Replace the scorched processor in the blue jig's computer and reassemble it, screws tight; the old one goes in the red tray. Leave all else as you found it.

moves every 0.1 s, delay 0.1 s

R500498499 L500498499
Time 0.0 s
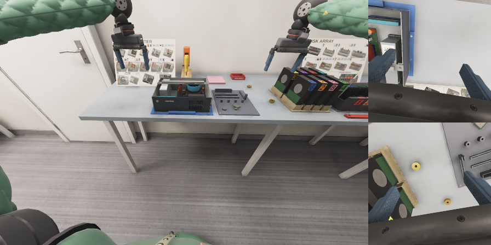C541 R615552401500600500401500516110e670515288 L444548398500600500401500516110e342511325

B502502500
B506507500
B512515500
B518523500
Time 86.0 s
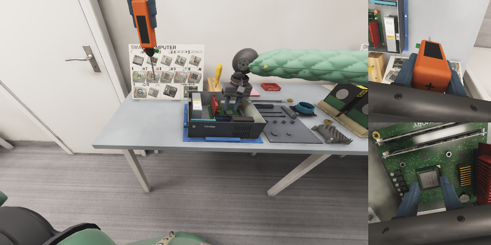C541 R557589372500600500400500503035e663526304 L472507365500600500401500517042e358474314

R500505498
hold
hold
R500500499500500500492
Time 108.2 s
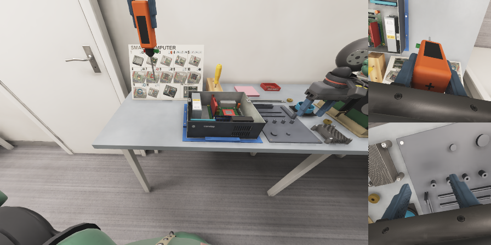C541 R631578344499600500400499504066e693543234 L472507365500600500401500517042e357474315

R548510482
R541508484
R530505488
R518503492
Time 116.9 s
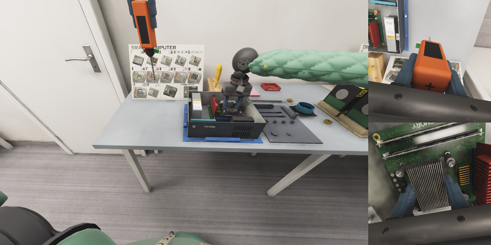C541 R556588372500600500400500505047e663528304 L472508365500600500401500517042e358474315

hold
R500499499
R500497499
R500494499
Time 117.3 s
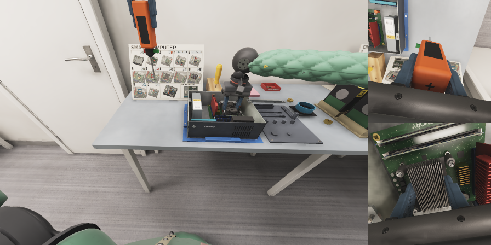C541 R556588372500600500400500505047e663527304 L472508365500600500401500517042e358474314

R500492499
R500492499
hold
hold
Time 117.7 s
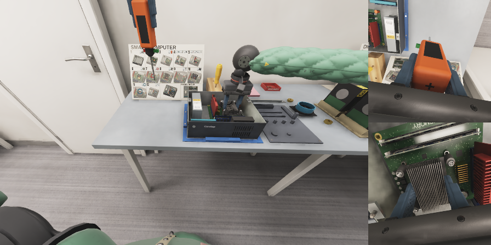C541 R556586372500600500400500505047e663527304 L472507365500600500401500517042e358474314

hold
hold
R500501499
R500503498
R500504498
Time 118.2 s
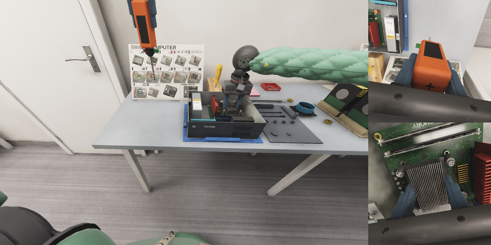C541 R556587372500600500400500505047e663527304 L472507365500600500401500517042e358474314

R500502499
R500501499
R500502499
hold
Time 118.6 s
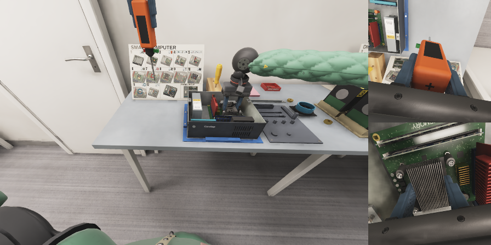C541 R556588372500600500400500505047e663528304 L472507365500600500401500517042e358474314

hold
R500499499
R500497499
R500494499
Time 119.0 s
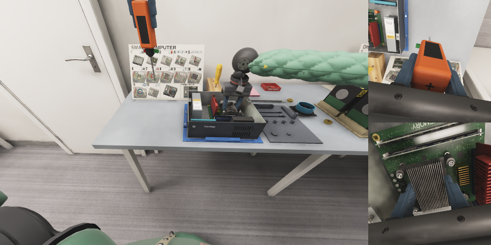C541 R556588372500600500400500505047e663528304 L472508365500600500401500517042e358474314

R500492499
R500493499
hold
hold
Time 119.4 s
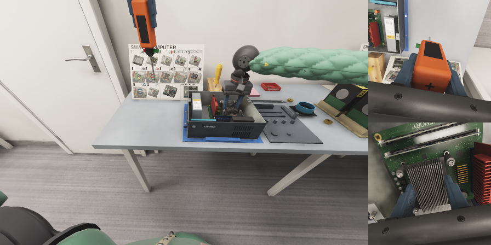C541 R556586372500600500400500505047e663527304 L472507365500600500401500517042e358474314

hold
R500500499
R500502499500499500500
R501503499e498502503
R501502499e499502502
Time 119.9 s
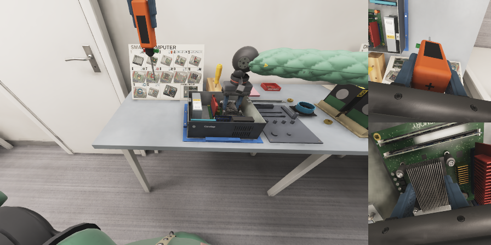C541 R556587372500600500400500504047e663528304 L472507365500600500401500517042e358474314

R500501499e498503503
R500502499e499505503
Re499504503
R500502499
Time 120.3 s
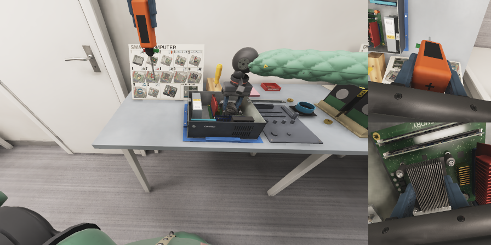C541 R556588372500600500400500504047e663528304 L472507365500600500401500517042e358474314

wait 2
R500499499
R500497499
R500494499
R500492499
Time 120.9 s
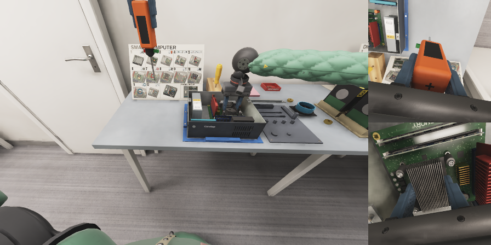C541 R556587372500600500400500504047e663527304 L472508365500600500401500517042e358474314

R500493498
hold
R500497499
hold
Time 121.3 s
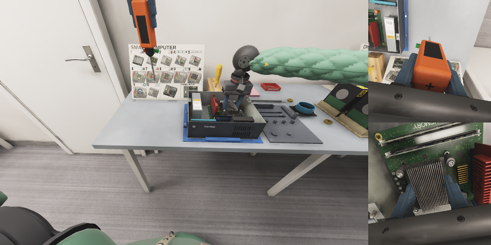C541 R556586372500600500400500504047e663527304 L472507365500600500401500517042e358474314

hold
hold
R500501499
R500503499
R500503499
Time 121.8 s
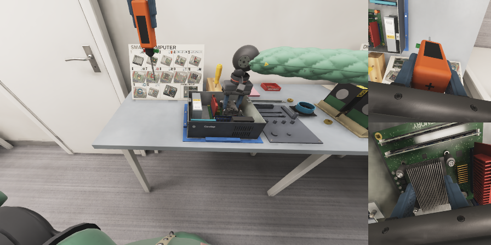C541 R556586372500600500400500504047e663527304 L472507365500600500401500517042e358474314

R500502499
R500502499
R500502499
R500502499500501500500
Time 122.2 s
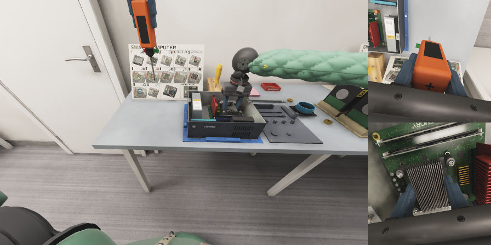C541 R556588372500600500400500504047e663528305 L472507365500600500401500517042e358474314

hold
hold
hold
R501498499
R501494498
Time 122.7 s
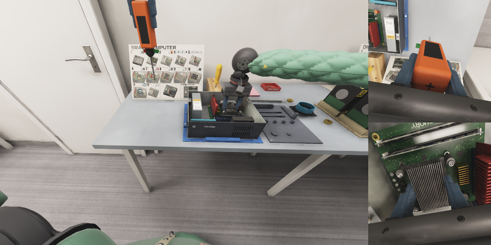C541 R556588372500600500400500505047e663528305 L472508365500600500401500517042e358474315

R500493496
R500493493
R500495494
hold
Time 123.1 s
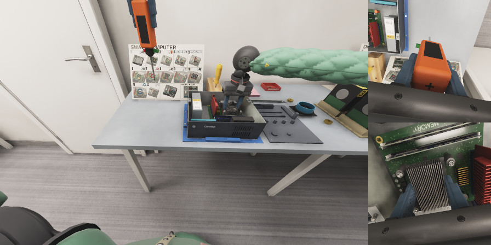C541 R556586370500600500400500505047e663527303 L472507365500600500401500517042e357474314

hold
hold
hold
R500500499e497499503
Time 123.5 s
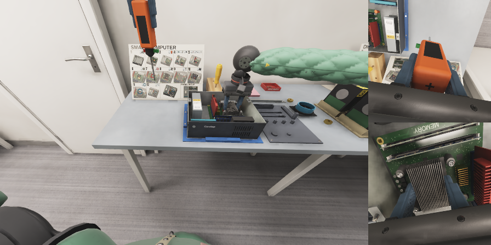C541 R556586370500600500400500505047e663527304 L472507365500600500401500517042e358474314

R500502499
R500503499
R500503499
R500502499
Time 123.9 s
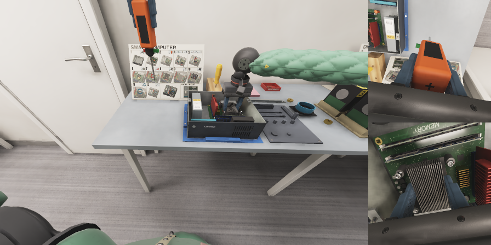C541 R556588370500600500400500505047e663527304 L472507365500600500401500517042e358474314

R500501499
hold
hold
R500498499
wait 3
R500499499500500500518
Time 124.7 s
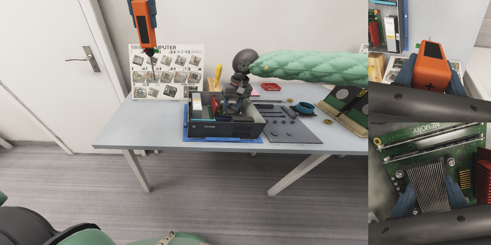C541 R556588370500600500400500505047e663528304 L472507365500600500401500517042e358474314

hold
hold
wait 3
R500492499 L506499499
R500484499 L514500499
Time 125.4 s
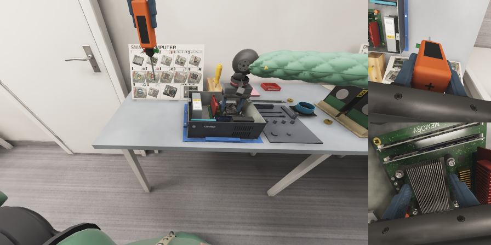C541 R556589370500600500400500505065e663528304 L472507365500600500401500517042e358474314

R502470498 L528503498
R506460496500500502491 L539505497e533487519
R512456494500500509500 L549507497e542484522
R517461492501502518473 L553507497e545485523
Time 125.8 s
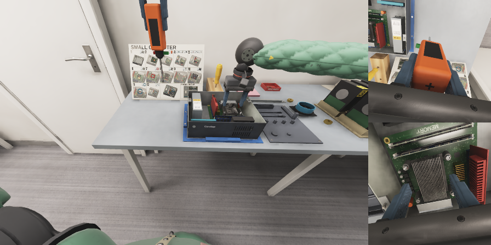C541 R557578370499600500400499505065e664524302 L482510365500600500401500517042e366470318

R520468490501503529500 L556508497500500500500e549487525
R521476488502504537476 L555508497e549489524
R524480488503504540500 L554509498e550491522
R527480487504505541487e536543430 L553508498e551492521
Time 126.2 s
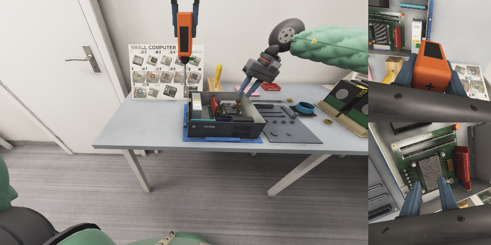C541 R565564366457590504410457508020e682537275 L506514364500600500401500516042e388463328

R528480487504504539500e529539431 L553509498e553494521
R525482488504504534495e520531442 L551508498e552496520
R518487492503503526500e512523459 L551509498e554498518
R511491495502502517500 L551509498e555499517
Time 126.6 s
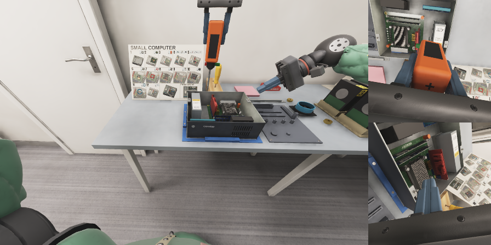C541 R576557361418557512444418509000e690549250 L528519363499600500401499516042e407459334

R504495497501501509500 L552509499e557501516
R500497499501500503500 L552510499e556503514
R498499499 L550515497e556507514
L546520497e552510514
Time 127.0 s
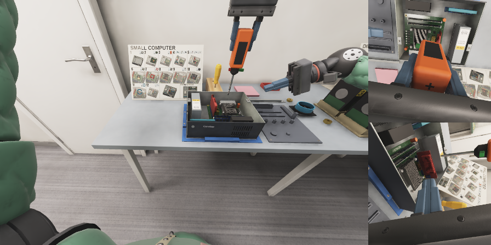C541 R578555360413547514454411508000e691550246 L548523363500600500401500516042e424459337

L535526498e542512514
L522529499e530514514
L509525499e519513512
L501517499e511510509
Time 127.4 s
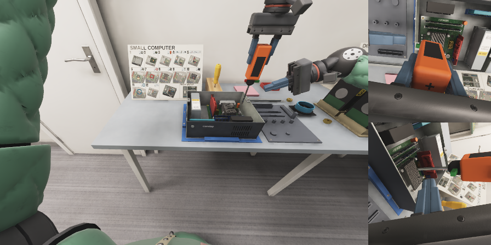C541 R578555360413547514454412507000e690550247 L563534362499600500401499516042e439462341

L498507499e507507506
hold
hold
hold
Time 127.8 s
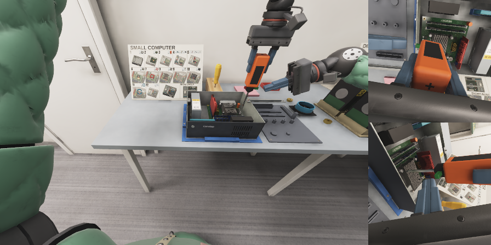C541 R578555360413547514454412507000e691550246 L564539362500600500401500516042e440463342

hold
hold
R497498499
L497497500
R497499499
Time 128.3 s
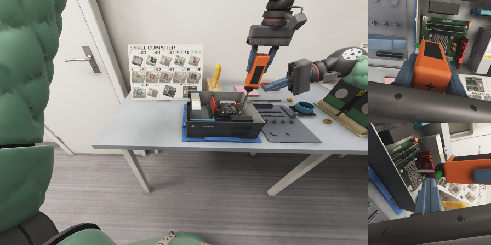C541 R578555360413547514454412507000e691550247 L564539362500600500401500516042e440463343

R498499499
hold
hold
R493498500
R487498501
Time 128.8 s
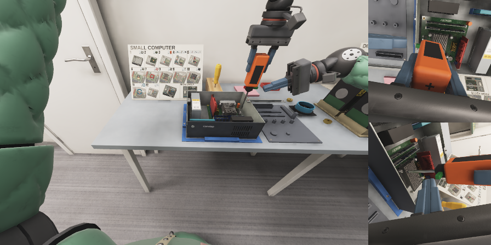C541 R577555360413547514454412507000e691550247 L564539363500600500401500516042e440463343

R485499501
R486499501
R489498500
R491498500
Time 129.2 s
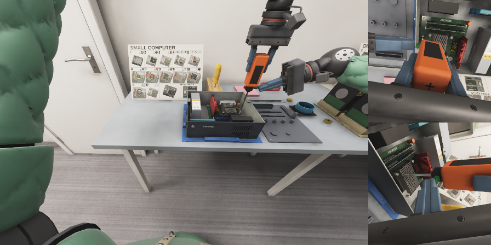C541 R572555361413547514454412507000e690550251 L564539363500600500401499516042e440463342

R499498499
R510499497 L499499499
R524498495 L498501499
R532498494 L498504499
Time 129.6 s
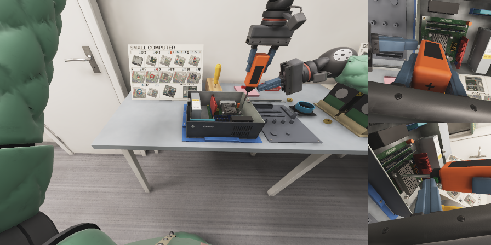C541 R573555361413547514454412507000e690551250 L564539362500600500401500516042e440463342

R529498495 L497505500
R520499496 L497506500
R508499498
R501498499
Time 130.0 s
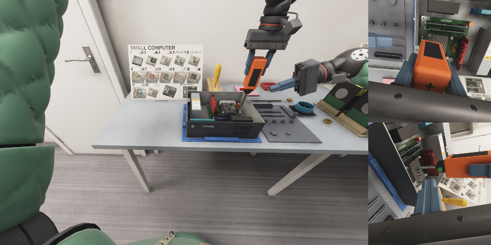C541 R585556359413547514454412507000e691552242 L563543363500600500401500516042e439465344

L499497499
hold
hold
hold
